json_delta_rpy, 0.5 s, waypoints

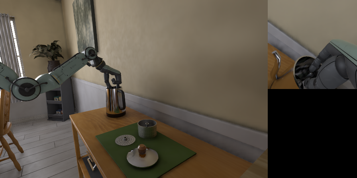R 771 246 180, 8 2 -100, 98 19 9, 9, tips 19 36 149, 21 77 151, 8 52 85, -14 49 78. Camera 559 -649 337, 36 92 -18, 93 -37 -5

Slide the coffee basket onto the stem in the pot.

{"arm": {"position": {"x": 6.7, "y": -38.7, "z": 62.4}, "thumb": {"thumb_x": 0.1, "thumb_y": -0.3, "thumb_z": 0.0}, "index": {"index_x": -0.1, "index_y": -0.1, "index_z": 0.0}, "middle": {"middle_x": 0.0, "middle_y": 1.0, "middle_z": 4.8}, "ring": {"ring_x": 0.0, "ring_y": -0.6, "ring_z": 1.7}}}
